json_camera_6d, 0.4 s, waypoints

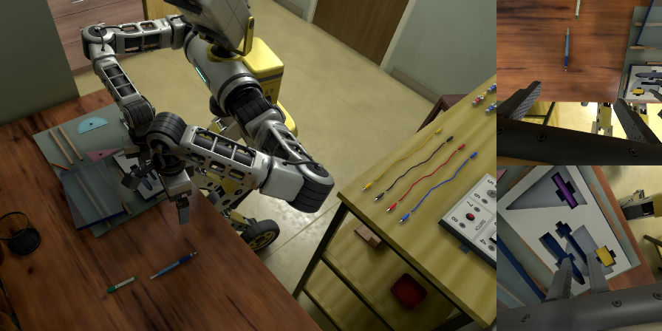R -297 2 1067, -9 64 77, 94 -20 27, 23. L -167 74 803, -9 63 77, -46 -71 53, 110. Base. Camera 1586, 9 -63 -77
{"right": {"position": [-0.297, 0.002, 1.067], "rotation": [-0.323, -0.747, 0.581, 0.942, -0.197, 0.271], "gripper": 0.023}, "left": {"position": [-0.167, 0.074, 0.803], "rotation": [-0.881, 0.309, -0.359, -0.464, -0.713, 0.525], "gripper": 0.110}, "base": [0.000, 0.000, 0.000]}

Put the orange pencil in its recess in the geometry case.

{"right": {"position": [-0.365, -0.006, 1.066], "rotation": [0.215, -0.742, 0.635, 0.972, 0.225, -0.067], "gripper": 0.023}, "left": {"position": [-0.167, 0.074, 0.803], "rotation": [-0.881, 0.309, -0.359, -0.464, -0.713, 0.525], "gripper": 0.110}, "base": [0.000, 0.000, 0.000]}
